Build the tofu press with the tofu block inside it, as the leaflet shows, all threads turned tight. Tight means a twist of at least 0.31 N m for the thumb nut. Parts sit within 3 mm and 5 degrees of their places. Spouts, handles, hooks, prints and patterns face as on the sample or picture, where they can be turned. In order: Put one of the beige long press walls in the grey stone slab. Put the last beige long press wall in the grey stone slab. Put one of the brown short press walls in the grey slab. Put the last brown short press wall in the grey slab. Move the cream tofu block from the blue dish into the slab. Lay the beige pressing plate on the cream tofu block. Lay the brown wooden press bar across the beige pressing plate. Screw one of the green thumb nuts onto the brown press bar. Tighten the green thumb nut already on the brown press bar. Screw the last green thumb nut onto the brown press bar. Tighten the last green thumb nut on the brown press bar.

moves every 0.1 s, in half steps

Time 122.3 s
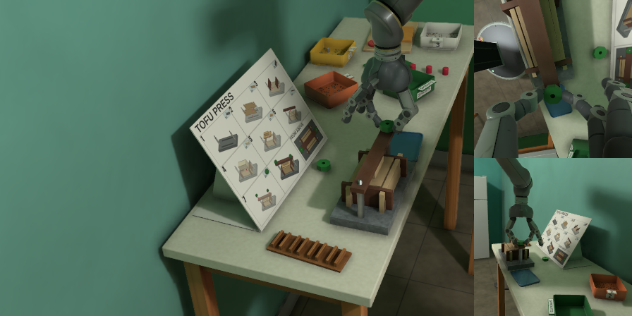C534 R566719598500600499426500567031t500472676i530598675m500525677r470596676e613581545

R499498496500608500500i500497501m500480493r500499501
R499500496500608500500
R498500497499608498500
R498500497499608498500
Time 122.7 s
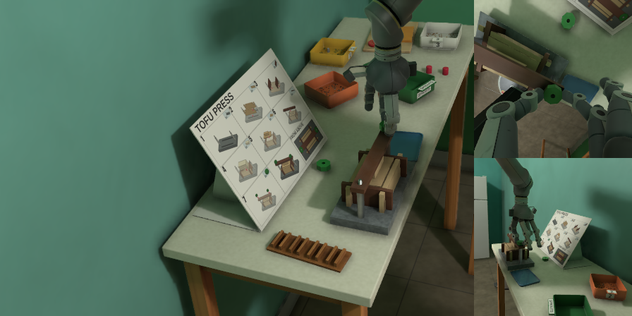C534 R566719598500600499500501600031t500472676i530595676m500526677r470595677e609581541

R498500497500608500500
R498500497500608500500
R499500498499608498500
R499500498499608498500
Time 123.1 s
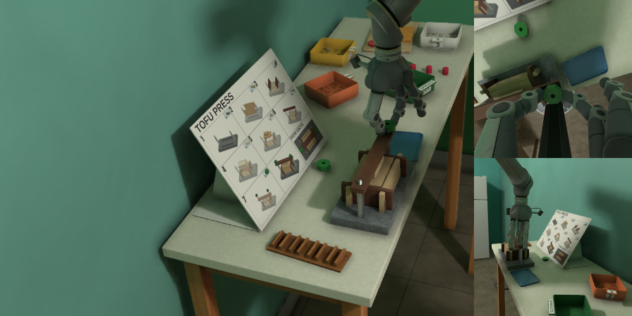C534 R567719598500600499581500559031t500472676i530595676m500525677r470595677e604582537

R499500498500608500500
R499500498500608500500
R499500498500608500500
R499500498502608499500
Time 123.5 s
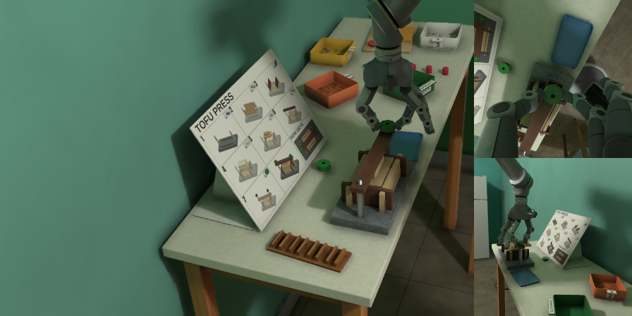C534 R567719598500600499600500491031t500472676i530595676m500525677r470595677e598584532

R499500498499608498500
R499500498500608500500
R499498498500600500500
R499498498500562500500e483510485
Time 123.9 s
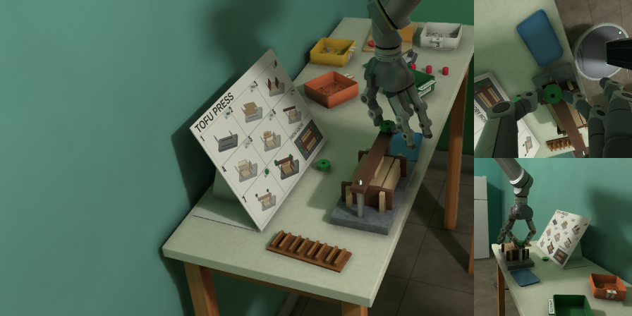C534 R566719598500600499558500418031t500471676i530595676m500525677r470595677e591588525

hold
hold
hold
Rt500507498m500490497
R500498500500498500500t500499500m500499500
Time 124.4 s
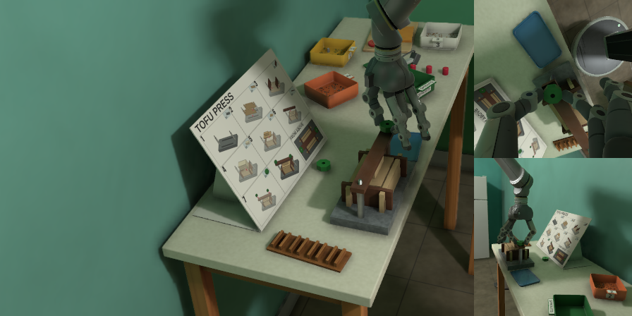C534 R566719598500600499555500416031t500471676i530595676m500526677r470595677e590588525

R500500500500496500500t500498500m500501500
R499500498500490500500t500497500m500502500
R500500500500454500500t500497500m500503500
R501500502500414500500t500493500i500508496m500508500r500509496
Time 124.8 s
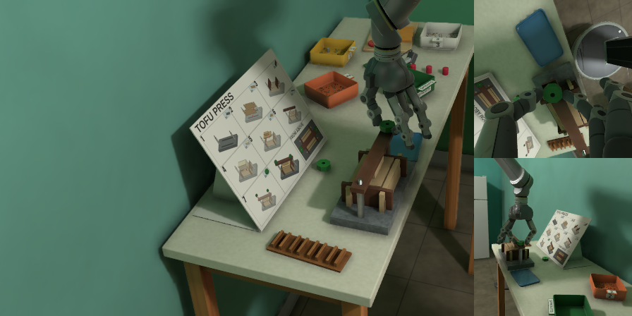C534 R566719598500600499567500426037t500468676i530595676m500528678r470595677e591588526

R501498502500396500500i500519490r500517491
R500498500500392500500i500520488r500517490
R499500498501392502500i500516489r500511492
R500500500501394502500i500511491r500508494
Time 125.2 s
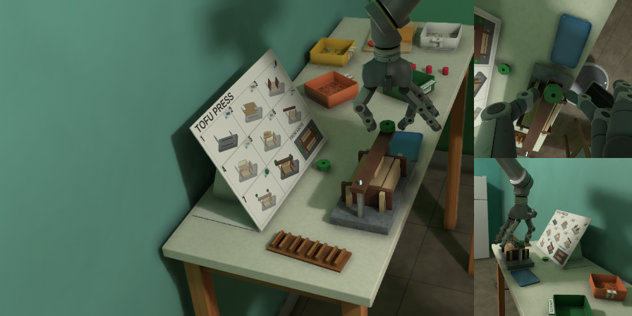C534 R566719598500600500600500498049t500463676i530615665m500535678r470612667e599584532

R503500501500394500500i500509493r500510492
R500500500498392501500i500506495r500510492
R500500500498392501500r500507494
R500498500500392500500
